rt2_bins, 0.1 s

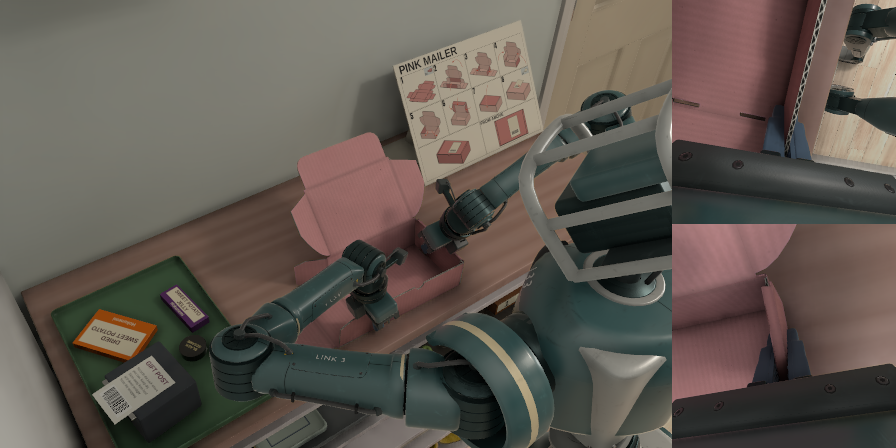R 474 -94 34, 49 -1 -87, -3 -100 0, 9. L 380 119 20, 5 -21 -98, -100 4 -6, 3. Base. Camera -245 635 1021, 61 -41 -68, -56 -83 0

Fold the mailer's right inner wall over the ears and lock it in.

0 128 128 125 128 128 128 236 128 128 128 128 128 128 255 128 128 128
